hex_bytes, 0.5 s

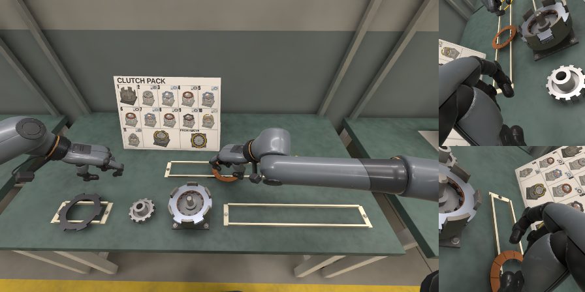R 26 531 364, -6 100 4, -85 -7 52, 23, tips 17 19 107, 26 73 109, 6 44 75, -13 40 67. L -346 498 326, 0 100 1, -94 0 -33, 24, tips 18 -19 108, 26 -74 109, 6 -44 74, -13 -41 67. Base. Camera 633, 0 74 67, 100 0 0

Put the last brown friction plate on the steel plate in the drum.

47B7D79CC8B3822403C14800800800800800800800800800800800800800800800800800800C00800800800800800800800800800800800800800800800
